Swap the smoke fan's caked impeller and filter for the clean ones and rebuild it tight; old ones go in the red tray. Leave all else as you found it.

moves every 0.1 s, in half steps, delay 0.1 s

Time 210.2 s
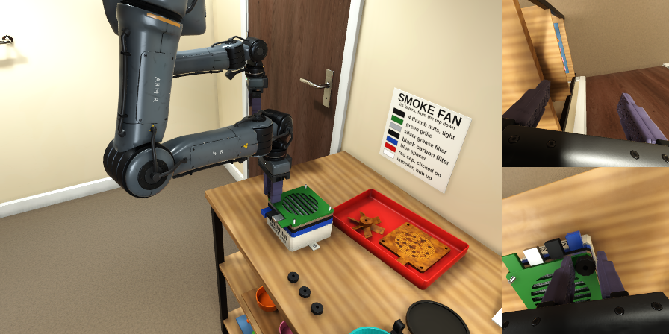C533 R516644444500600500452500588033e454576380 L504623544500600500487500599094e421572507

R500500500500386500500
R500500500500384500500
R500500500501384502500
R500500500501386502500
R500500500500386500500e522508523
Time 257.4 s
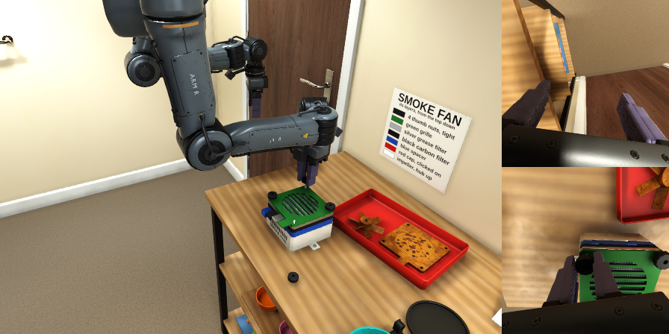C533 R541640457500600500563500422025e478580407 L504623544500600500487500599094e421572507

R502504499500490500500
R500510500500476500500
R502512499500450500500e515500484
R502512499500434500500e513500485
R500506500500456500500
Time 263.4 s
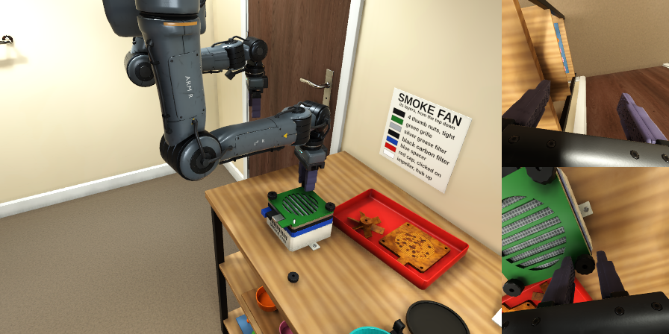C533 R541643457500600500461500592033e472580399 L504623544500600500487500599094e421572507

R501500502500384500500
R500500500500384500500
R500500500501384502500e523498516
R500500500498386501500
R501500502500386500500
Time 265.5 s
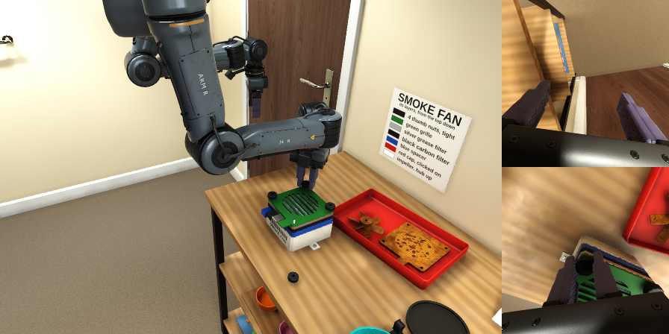C533 R541643457500600500589500454024e484580403 L504623544500600500487500599094e421572507

R500500500500548500500
R500500500500598500500
R500500500500616500500
R500500500500616500500
R500500500500616500500
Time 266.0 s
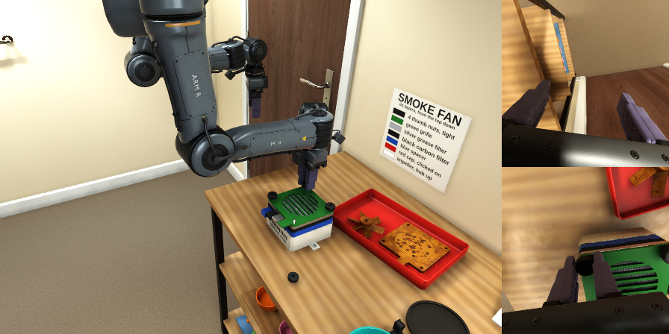C533 R541643457500600500539500408024e479580402 L504623544500600500487500599094e421572507

R500500500500618500500
R501500502500618500500
R501500502500616500500
R499500503502616499500
R499500503502616499500
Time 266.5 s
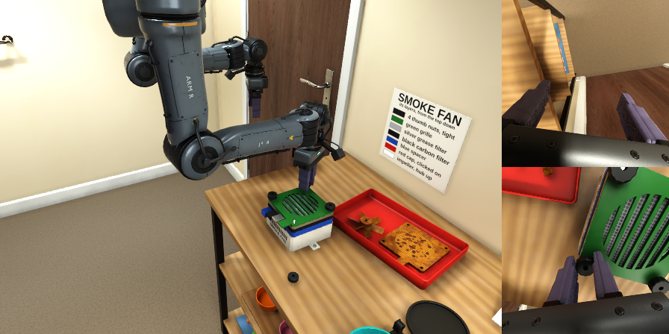C533 R541643457500600500435500424024e474580400 L504623544500600500487500599094e421572507

R501500502500616500500
R502500504500616500500
R502500504502616499500
R502500504502616499500
R502500504500616500500
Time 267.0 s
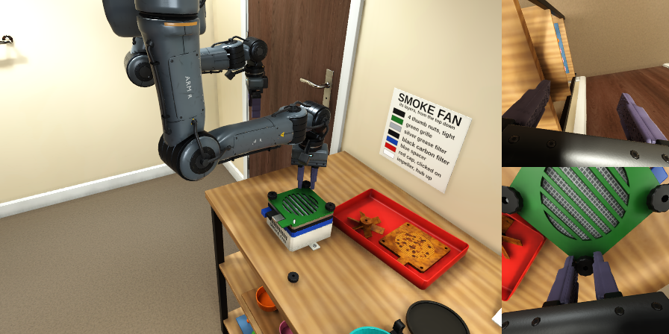C533 R541644457500600500401500514024e472580399 L504623544500600500487500599094e421572507

R502500504499616498500
R504500503499614498500
R504500503499616498500e513500518
R504500503499616498500
R504500503499616498500
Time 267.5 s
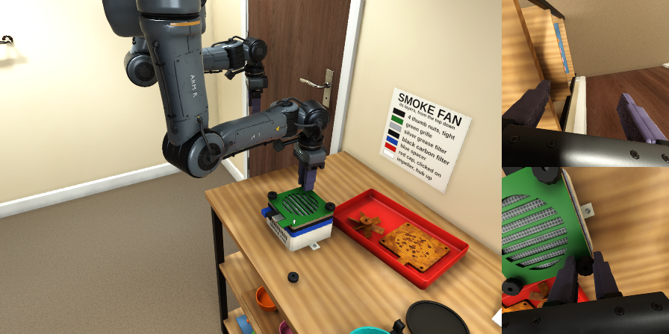C533 R541644457500600500479500598024e474580401 L504623544500600500487500599094e421572507

R503500501499616498500
R503500501500616500500
R503500501500616500500
R503500501499616498500e508498525
R502500499499616498500e502498513
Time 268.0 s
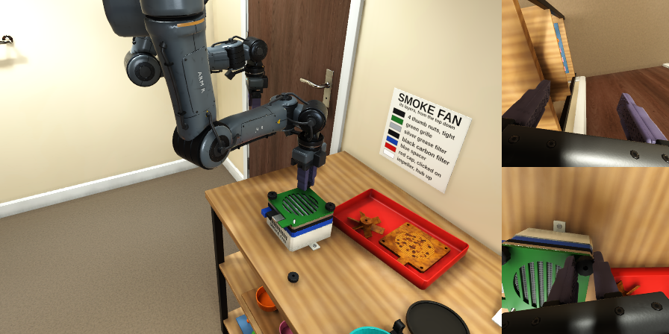C533 R541644457500600500578500563024e477580408 L504623545500600500487500599094e421572507

R502500499500616500500e500500504
R502500499499616498500e498502501
R502500499499614498500e499502498
R502500499500616500500e499502498
R502500499499616498510e499502498
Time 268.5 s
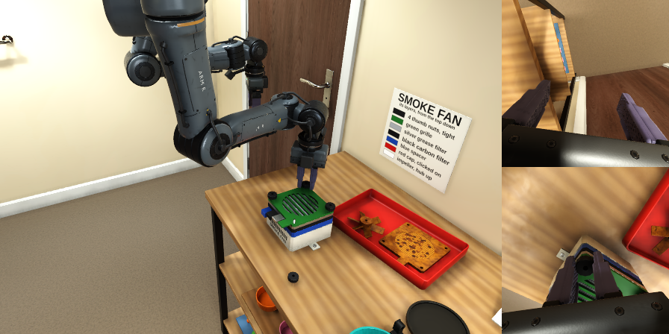C533 R541644457500600500591500459024e477579409 L504623544500600500487500599094e421571507

R500500500499616498509e500500500
R500500500500608500500e501500502
R500500500500568500500
R500500500500516500500
R500500500500454500500
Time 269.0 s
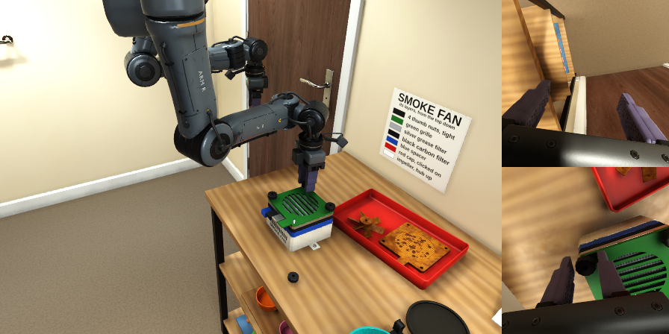C533 R541644457500600500530500404033e477579410 L504623544500600500487500599094e421572507

R500500500500406500500
R499500498499388498500
R500500500500384500500
R500500500500384500500
R500500500500384500500
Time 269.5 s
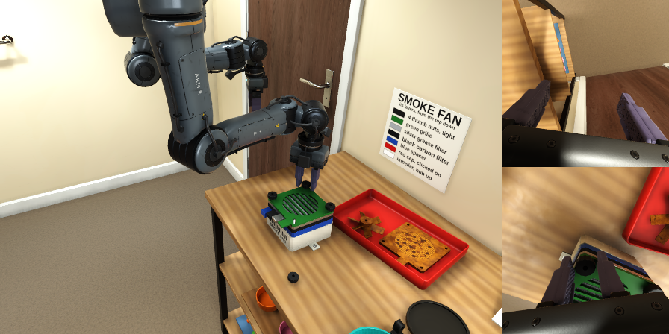C533 R541644457500600499594500465033e476580404 L504623544500600500487500599094e421572507

R497500499501384502500
R500500500501386502500
R501500502500386500500
R500500500502384499500
R500500500501384502500
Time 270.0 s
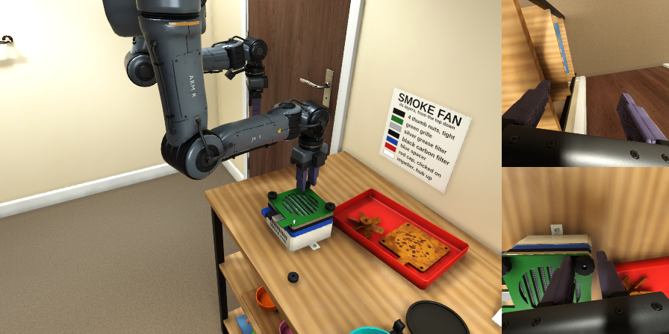C533 R541644457500600499573500568033e473580400 L504623544500600500487500599094e421572507

R500500500500386500500
R501500502500386500500
R500500500500384500500
R501500502500384500500
R500500500500386500500
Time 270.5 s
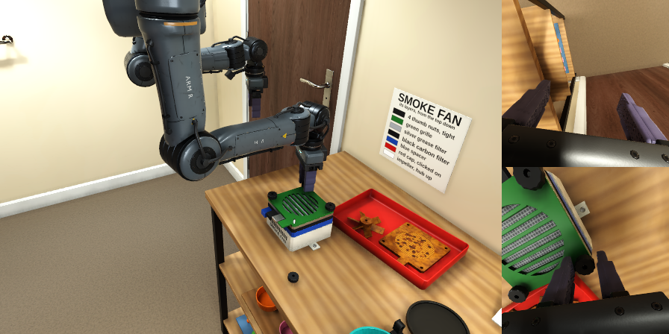C533 R541644457501600500472500596033e472580399 L504623544500600500487500599094e421572507

R500500500501384502500
R500500500498384501500
R500500500500384500500
R500500500500386500500
R500500500500386500500
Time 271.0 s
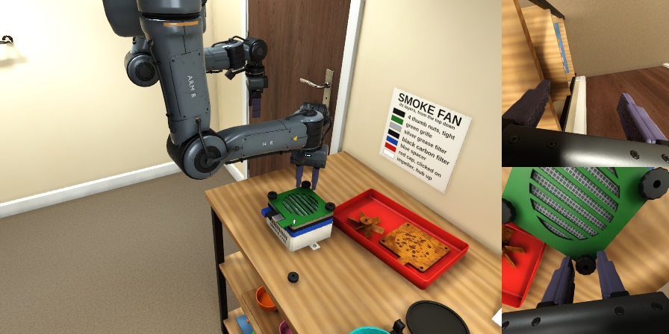C533 R541644457500600500402500517033e475580400 L504623544500600500487500599094e421572507

R501500502500386500500e533498513
R500500500498384501500
R500498500498384501500e527496510
R498500501501386502500e511496504
R498502501501386502500e501500502
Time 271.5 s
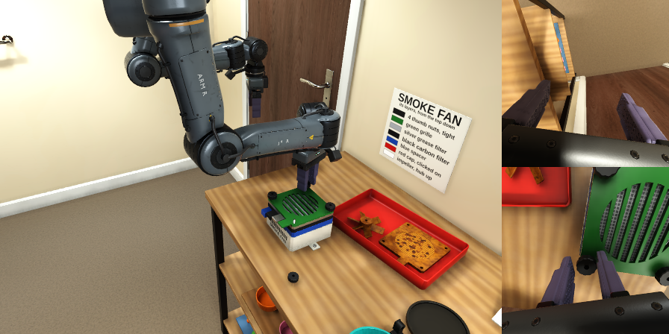C533 R541644457500600500440500420033e483580402 L504623544500600500487500599094e421572507

R502500499500384500500e496502502
R500500500500384500500e498500501
R500500500500384500500e500500500
R500500500500384500467e502500499
R500500500500384500500e502500499
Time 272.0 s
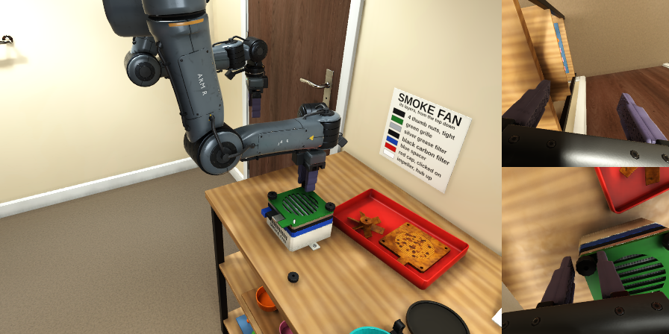C533 R541644457500600500534500406033e483580403 L504623544500600500487500599094e421572507

R500500500500392500500e504500498
R500500500500432500500
R500500500500476500500
hold
hold
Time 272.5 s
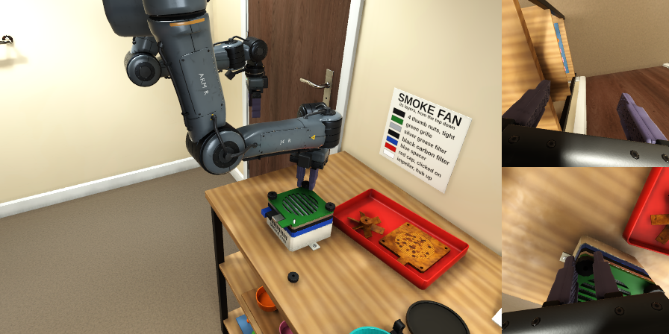C533 R541644457500600500589500454025e484579403 L504623544500600500487500599094e421571507

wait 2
R500500500500546500500
R500500500500592500500
R500500500500608500500
R500500500500610500500
R500500500500610500500
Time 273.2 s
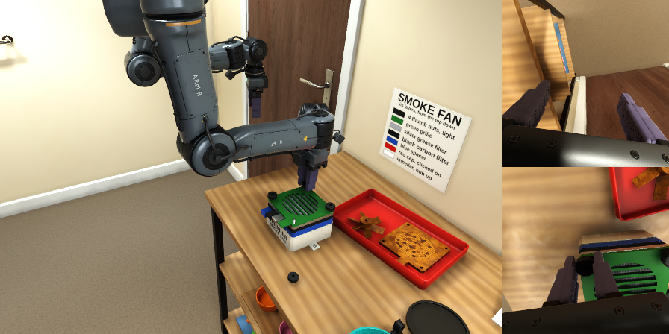C533 R541644457500600500543500410025e480580402 L504623544500600500487500599094e421571507

R500500500500610500500
R498500501500612500500
R499500503500606500500
R499500503500578500500
R499500503500550500500
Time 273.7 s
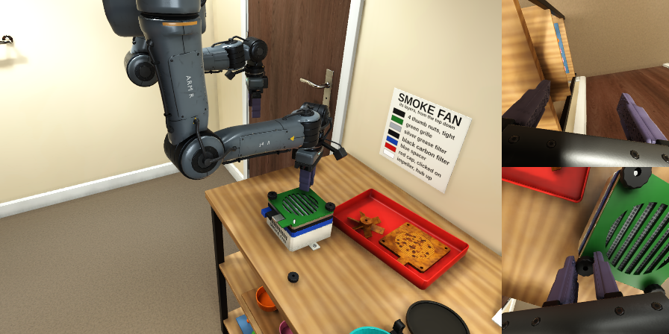C533 R541644457500600500447500415025e474580400 L504623544500600500487500599094e421571507

R499500503500540500500
R499500503500538500500
R499500503500536500500
R499500503500540500500
R500500504500566500500
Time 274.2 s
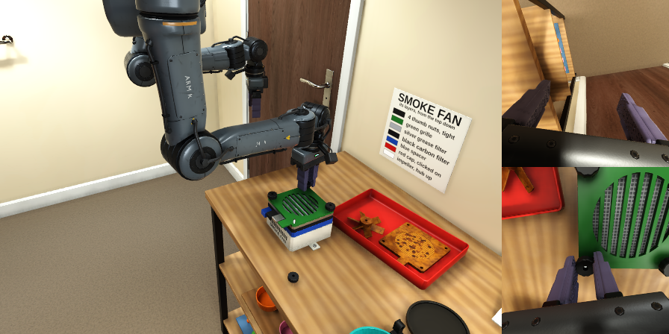C533 R541644457500600500419500441025e473580399 L504623544500600500487500599094e421571507

R500500504500594500500
R502500504500606500500
R502500504500610500500
R502500504500610500500
R502500504500604500500
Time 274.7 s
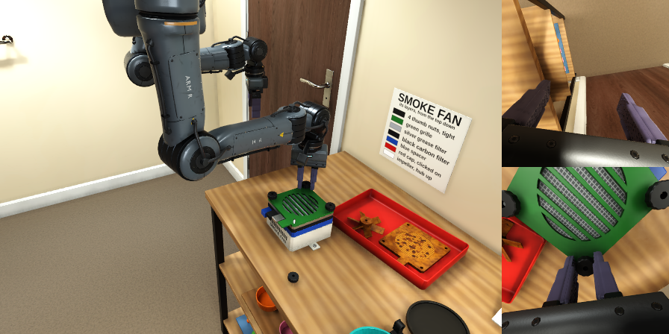C533 R541644457500600500402500518025e472580399 L504623544500600500487500599094e421571507

R502500504500578500500
R504500503500552500500
R504500503500540500500
R504500503502536499500
R504500503502536499500
